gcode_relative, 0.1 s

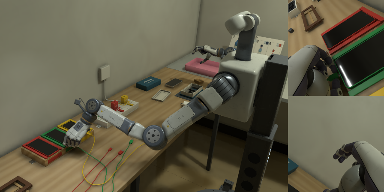R 458 -521 222, 70 11 -70, 70 10 71, 69, tips 15 5 124, 23 88 126, 6 89 125, -10 40 66, -22 40 59. L 633 547 30, 20 -3 -98, -12 -99 1, 4, tips 14 -32 107, 19 -57 109, 7 -44 65, -10 -42 58, -22 -42 52. Base. Camera -247 1421 894, 45 -78 -44, -85 -52 5

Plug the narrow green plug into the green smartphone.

T1 G91 G1 X0.0 Y0.0 Z0.0 A0.0 B0.0 C0.0 S68.5
T2 G91 G1 X-0.5 Y-0.2 Z0.2 A0.0 B0.0 C0.0 S8.4
